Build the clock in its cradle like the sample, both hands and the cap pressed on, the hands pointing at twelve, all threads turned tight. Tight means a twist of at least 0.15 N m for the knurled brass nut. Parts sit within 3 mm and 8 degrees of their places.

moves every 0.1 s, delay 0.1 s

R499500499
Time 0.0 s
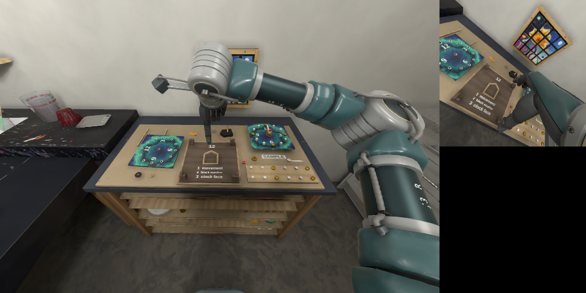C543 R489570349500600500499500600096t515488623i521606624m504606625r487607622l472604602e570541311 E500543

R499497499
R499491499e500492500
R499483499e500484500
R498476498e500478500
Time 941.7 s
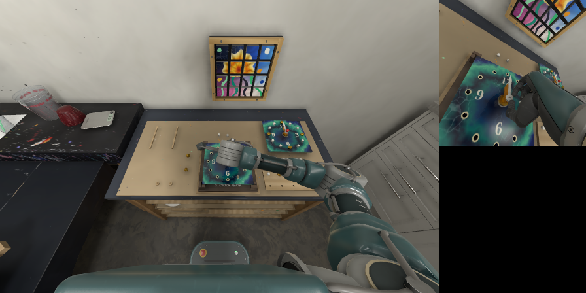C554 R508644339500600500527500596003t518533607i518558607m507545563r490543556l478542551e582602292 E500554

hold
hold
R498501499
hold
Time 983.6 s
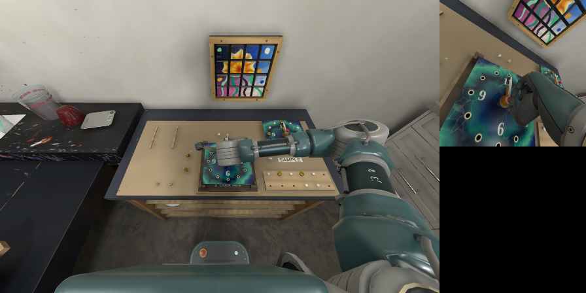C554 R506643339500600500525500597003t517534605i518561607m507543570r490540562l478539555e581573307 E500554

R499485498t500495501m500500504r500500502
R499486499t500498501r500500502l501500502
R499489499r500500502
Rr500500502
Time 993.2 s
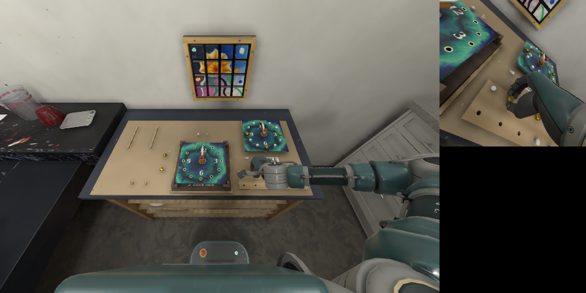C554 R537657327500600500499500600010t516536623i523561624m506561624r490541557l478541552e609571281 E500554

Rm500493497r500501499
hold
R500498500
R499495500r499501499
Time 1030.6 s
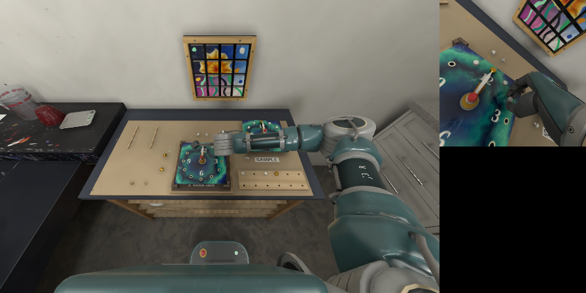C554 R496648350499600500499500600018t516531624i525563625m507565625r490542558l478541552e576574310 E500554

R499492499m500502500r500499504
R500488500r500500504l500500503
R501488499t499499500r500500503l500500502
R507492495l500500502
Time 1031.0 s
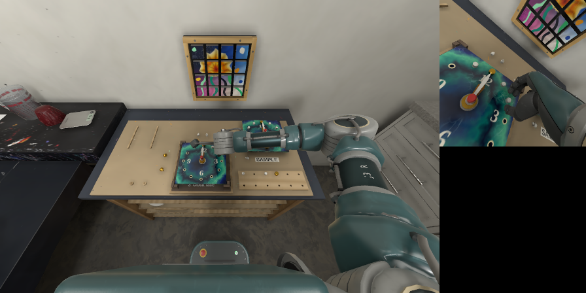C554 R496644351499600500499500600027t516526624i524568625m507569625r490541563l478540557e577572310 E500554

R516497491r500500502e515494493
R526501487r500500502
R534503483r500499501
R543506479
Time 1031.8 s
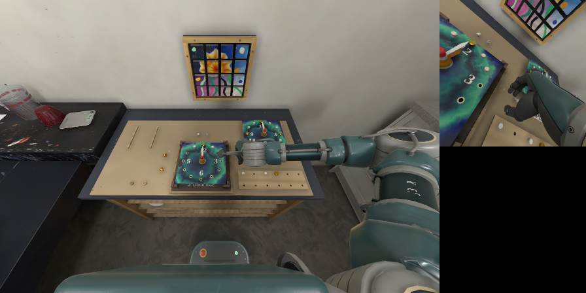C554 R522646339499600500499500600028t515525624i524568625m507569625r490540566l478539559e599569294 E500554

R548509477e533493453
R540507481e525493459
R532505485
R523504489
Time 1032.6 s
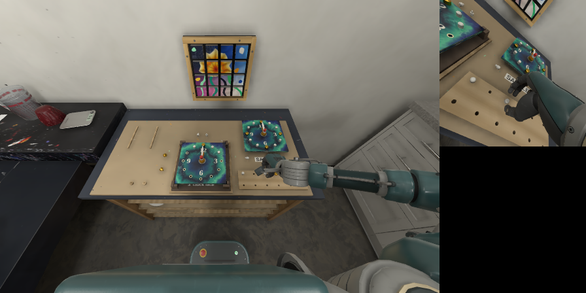C554 R550652327499600500499500600028t515525624i524568625m507569625r490540566l478539559e616565267 E500554

hold
hold
R500506500t500504500i500496500m500496500
R500512501t501505499i500498500m500497499
R500513501t500502500m500498500
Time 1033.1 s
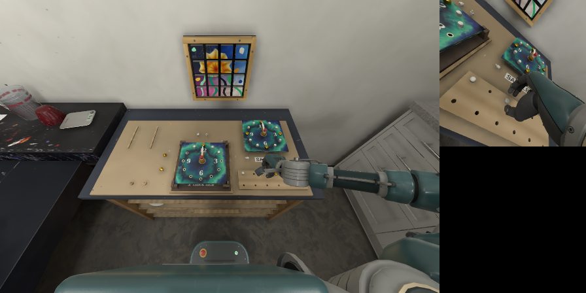C554 R550652327499600500499500600026t515526624i524567625m507568625r490540566l478539559e616565268 E500554

R499510500t500502500i500499500m500498500
R499506499t501507498i499496499m500496499r500501498l501500499
Rt500501500i500499500m500499500r500501500l501500501
Rt500505499i500498500m500498499r500500499l501500500
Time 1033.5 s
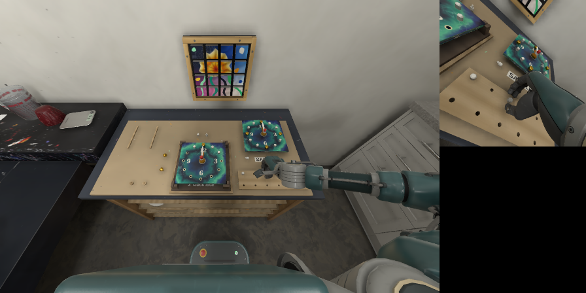C554 R550657328499600500499500600016t516532623i523564625m507563625r490541565l479539559e616567269 E500554

Rt500507498i500497499m500496499r500500497l500500497
Rt501509498i500496499l500500497
Rt500494502i500501501m500503502r500500502l500500502
Rt499491502m500504501r500500502l500500502
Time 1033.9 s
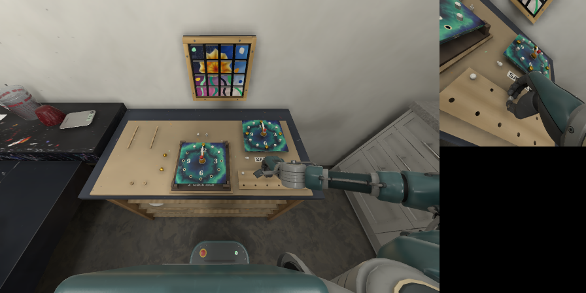C554 R550657328499600500499500600009t516537622i523562624m507560624r490541563l479540557e616567269 E500554

Rt499491502i500503501m500504501r500500502l500500502
Rt499494501i501503501r500500501
Rt500500501i501499501m500498501
R499500499t500503501i500496501m500496501
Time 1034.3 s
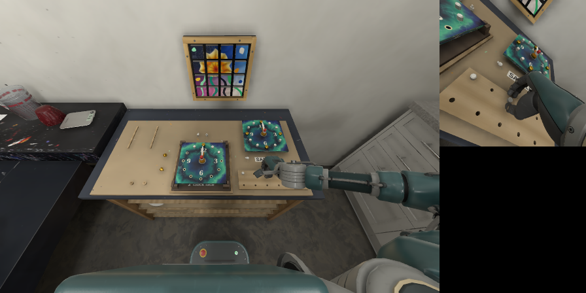C554 R550657328499600500499500600017t515531624i524562625m506563625r490540566l479539559e616567269 E500554

Rt500504500i500495500m500495500
R499500498t500506500i500493500m500494500
Rt500506499i500492499m500494499
Rt499500500i500492499m500494500
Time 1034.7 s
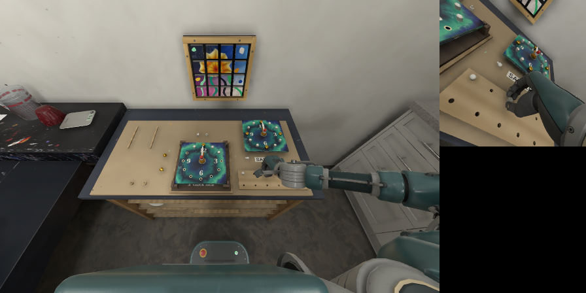C554 R550656328499600500499500600007t515535625i524556626m507557626r490540566l479539559e616567269 E500554

Rt500504499i499496499m500498499
Rt501512496i499495498m499496498r500500498l500500499
Rt502519493i498495497m499494496r500500497l500500497
Rt502519493i498494497m499492496l501500497
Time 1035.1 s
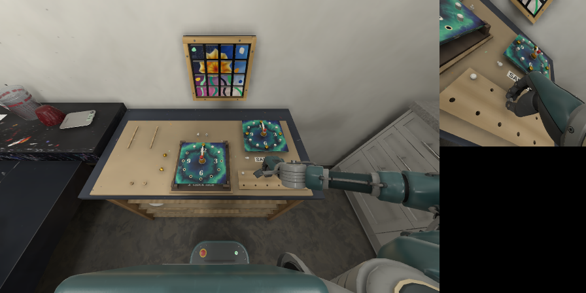C554 R550656327499600500499500600004t515536624i524553626m506557626r490540565l479539559e616567269 E500554

Ri498493497m500490495r500500497
R499497500t501515494r500500497l501501498
R499494500l500500498
R499490499r500500497l500500498
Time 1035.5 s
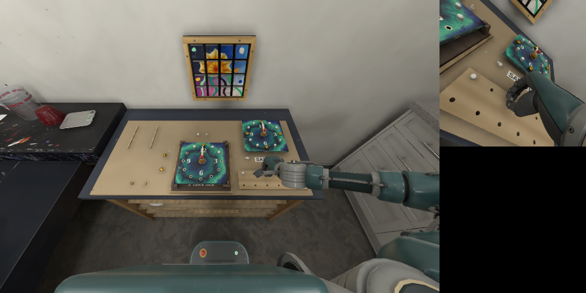C554 R550656328499600499499501600003t516537624i524554625m507557625r490540561l479540555e616567269 E500554

R498488499
R489489501t501516495r500501497l500501498
R478491505e492499519
R465491508
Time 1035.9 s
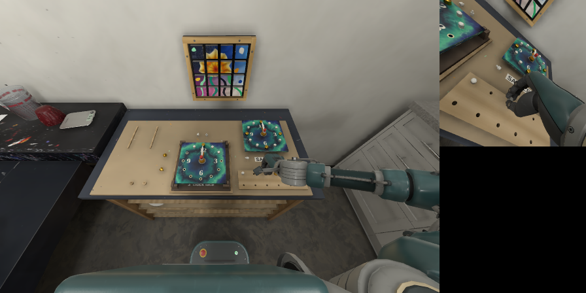C554 R546651329499600500499500600003t516537624i524554625m507557625r491541557l479541552e614566272 E500554

R455489511500500499500t501516494r499501499l500501499
R445486513
R437484515e461507552
R433482516r500501499l500500499e452505553
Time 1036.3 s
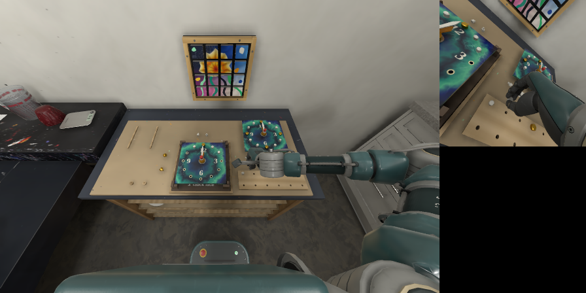C554 R525646334500600499499501600003t516537624i524554625m507557625r490542557l478542552e602569290 E500554

R431482516e448502550
R432482515e444502544
R432482516e442501538
R432482516e439498533
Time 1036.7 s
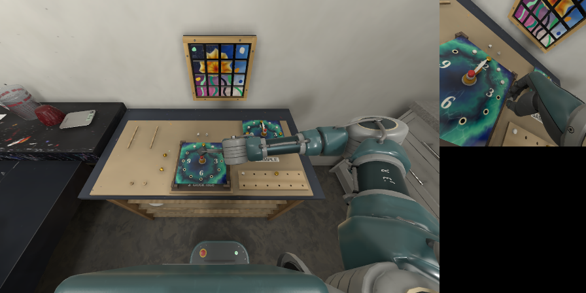C554 R501640340500600500499500600003t516538624i524554625m507557625r490542556l478541551e585570305 E500554

R432485516e437499527
R434496515e438505520
R439509514e442513512
R450518512e450515506
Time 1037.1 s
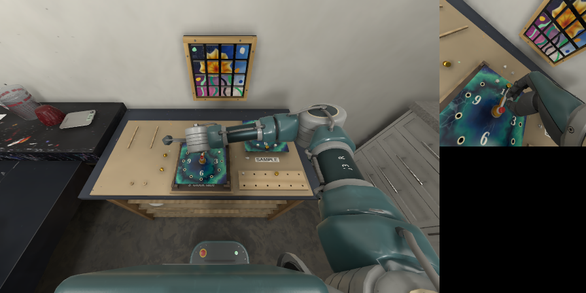C554 R471637347500600499499501600003t516538624i524554625m507557625r490542556l478541551e554571318 E500554

R461519509e460513502
R472516506
R481511504
R491505502
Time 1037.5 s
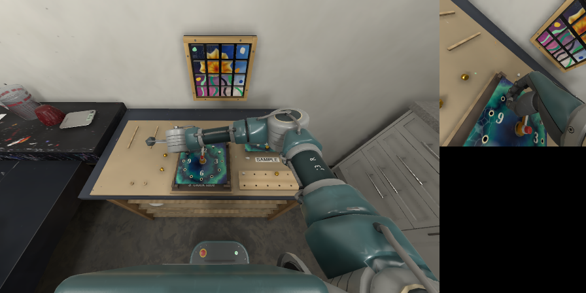C554 R459643350500600499499501600003t516538624i524554625m507557625r490542556l478541551e542575318 E500554

R497502500
Ri498494498r500501500
R500500499
hold
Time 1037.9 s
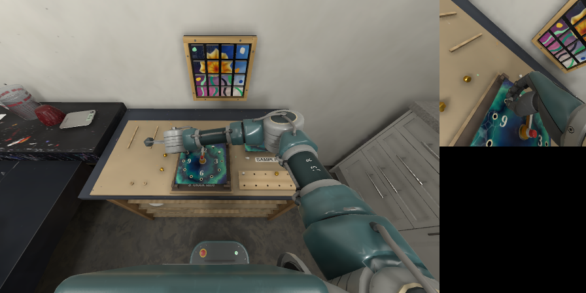C554 R458644350500600500499500600003t516538624i524554626m507557625r490543556l478541551e540576318 E500554

hold
R500502499
R500504499
R500504499
R500503499
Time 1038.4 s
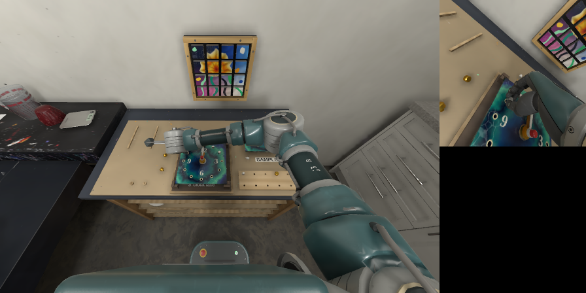C554 R458645350500600500499500600003t516538624i524554626m507557625r490543556l478541551e540577318 E500554

R500504499
R500504500
R499503500
R499503499
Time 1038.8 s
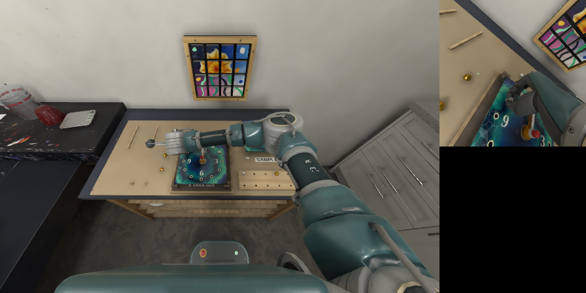C554 R458646351500600500499500600003t516538624i524554626m507557625r490543556l478541551e540578317 E500554

hold
hold
hold
R500501499t500508498i499497499m499494498
Rt500499500i500499500m500499500
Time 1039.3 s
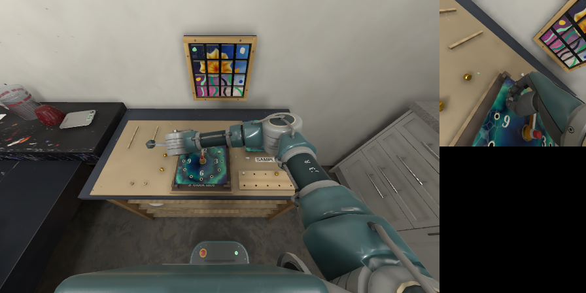C554 R458647350500600500499500600003t516538624i524554626m507557625r490543556l478541551e540578317 E500554

Ri500501500m500501500
Rt500499500i500502500m501502500
R499500499t500499500i500503500m500502500
Rt500498500i500503500m500503500
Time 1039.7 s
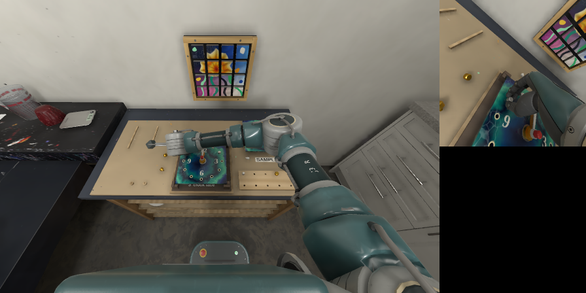C554 R458648350500600500499500600007t516535624i524556626m507559626r490543556l478541551e540579317 E500554

R499500499t500491499i500511499m500509499r500498503l500499503
Rt500489500i499514499m500513499r500499503
R500496499i500510500m500508500r500498506l501498506
R500492499r500499504
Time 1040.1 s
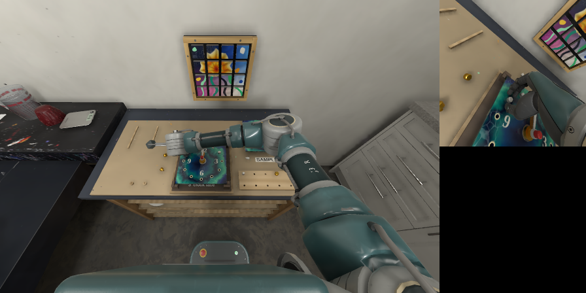C554 R458648350500600500499500600028t516526624i524568625m507570625r490542559l478540554e540579317 E500554

R499488499l500500503
R501487499i500499500m500499500r500500502l500500502
R509487497r500500502e510491502
R518488495r500500502l501500502e519489502
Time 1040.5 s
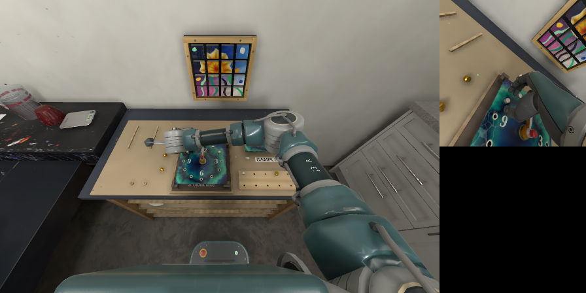C554 R458643350500600500499500600032t515523624i524570626m507570625r490541563l478539558e542576318 E500554

R530485492r500500502e531489500
R540483490e540487498
R551485488r500499501e551488493
R559492486e558490487
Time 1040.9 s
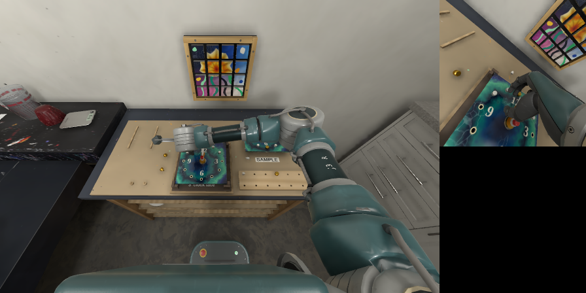C554 R472637347500600500499500600031t515523624i524570625m507570625r490541565l479539560e558571317 E500554

R565502484e563496479
R566509484e563498473
R567514484e562498467
R566514484e558497462
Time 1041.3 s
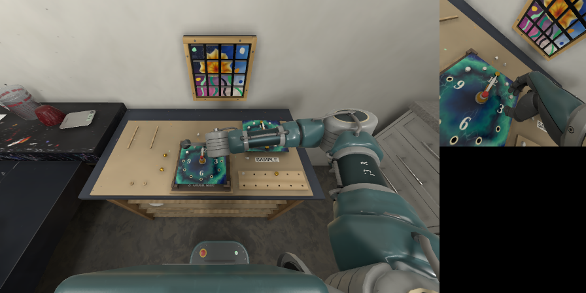C554 R498638342500600500499500600031t515523624i524570625m507570625r490540566l479539560e583569307 E500554

R566514483e557495456
R566513483e554494450
R566513484e550493445
R566513485e544491442
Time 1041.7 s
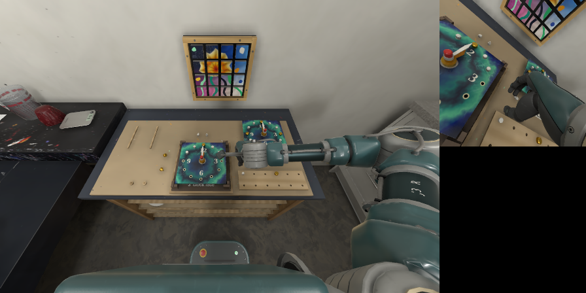C554 R526644335500600500499500600031t515523624i524570625m507570625r490540566l479539560e605567287 E500554

R563513485e536492442
R559512486500501500500e529489446
R550510488e521492453
R541508490e516493460
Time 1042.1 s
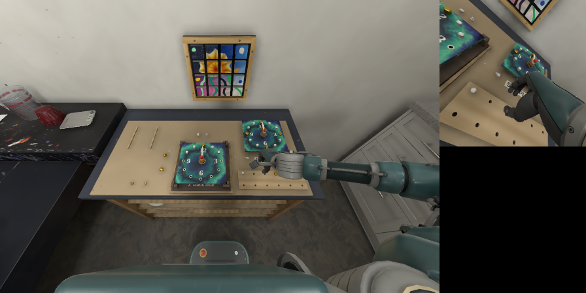C554 R552649330500600499499501600031t515523624i524570625m507570625r490540566l479539560e617563265 E500554

R529506493e510495472
R519504495e505496483
R509502497
hold
